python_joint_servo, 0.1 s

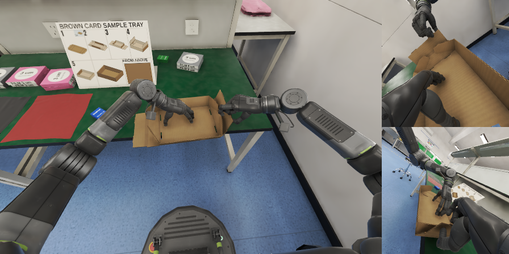R joints 45 60 -41 102 119 -49 -61, 485 -188 91, 15 45 -88, 28 83 48, 20, tips 17 23 107, 17 71 107, 6 44 75, -10 40 66, -22 39 60. L joints 62 16 -50 77 74 -75 -43, 541 -1 15, 1 -3 -100, -8 100 -3, 96, tips 15 12 122, 21 -105 124, 4 -106 125, -12 -106 122, -28 -104 103. Torso joints 188. Base. Head -6 46. Camera 147 -10 530, 57 -7 -82, -10 -99 1
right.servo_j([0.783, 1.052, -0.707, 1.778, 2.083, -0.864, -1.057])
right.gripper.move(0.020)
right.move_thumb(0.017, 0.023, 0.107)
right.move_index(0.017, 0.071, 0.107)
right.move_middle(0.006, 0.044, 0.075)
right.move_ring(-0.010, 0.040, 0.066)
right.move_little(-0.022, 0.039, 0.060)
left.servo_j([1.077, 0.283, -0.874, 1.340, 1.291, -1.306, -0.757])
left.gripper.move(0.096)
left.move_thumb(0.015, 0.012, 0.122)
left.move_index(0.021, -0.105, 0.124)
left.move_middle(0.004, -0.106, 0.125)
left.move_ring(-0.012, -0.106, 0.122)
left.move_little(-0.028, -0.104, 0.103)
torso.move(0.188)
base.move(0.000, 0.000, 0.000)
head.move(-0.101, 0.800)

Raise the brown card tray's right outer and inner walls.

right.servo_j([0.793, 1.047, -0.714, 1.789, 2.068, -0.856, -1.033])
right.gripper.move(0.018)
right.move_thumb(0.017, 0.024, 0.106)
right.move_index(0.017, 0.071, 0.108)
right.move_ring(-0.009, 0.040, 0.066)
right.move_little(-0.020, 0.039, 0.060)
left.servo_j([1.068, 0.280, -0.881, 1.327, 1.287, -1.301, -0.765])
left.gripper.move(0.088)
left.move_thumb(0.014, 0.007, 0.123)
left.move_middle(0.004, -0.104, 0.126)
left.move_little(-0.028, -0.105, 0.102)
head.move(-0.104, 0.800)
